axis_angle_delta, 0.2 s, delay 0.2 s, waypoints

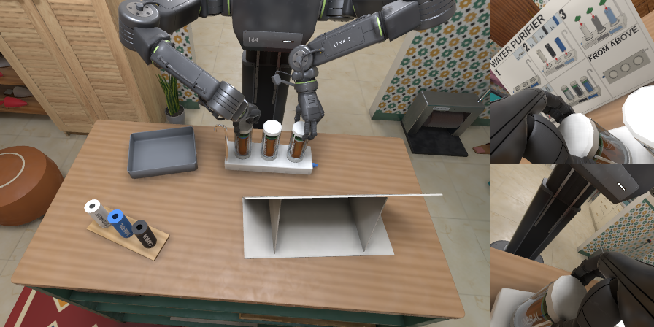R 429 -72 165, 1 1 -100, -88 48 0, 49, tips 12 9 104, 19 71 105, 4 70 105, -9 36 47, -18 35 43. L 429 103 165, 0 -2 -100, -92 -38 1, 49, tips 14 -7 105, 20 -69 105, 3 -68 105, -9 -35 47, -18 -35 42. Base. Camera 1016 -38 775, -59 -3 -80, -7 100 2

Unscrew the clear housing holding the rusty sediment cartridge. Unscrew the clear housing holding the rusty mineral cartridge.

right position: -0.2 -0.2 0.0; rotation: -0.07 0.03 1.00 7.2; gripper: 3.4; thumb: 0.5 4.2 -1.3; index: -0.1 -2.3 -0.4; middle: 0.1 -2.2 -0.7; ring: 0.0 0.0 0.0; little: 0.0 0.0 0.0
left position: -0.3 -0.2 0.0; rotation: 0.16 -0.01 0.99 7.4; gripper: 3.5; thumb: 0.4 -4.2 -1.3; index: -0.1 2.5 -0.5; middle: 0.1 2.4 -0.7; ring: 0.0 -0.1 0.0; little: 0.1 0.1 0.1
base: 0.0 0.0 0.0
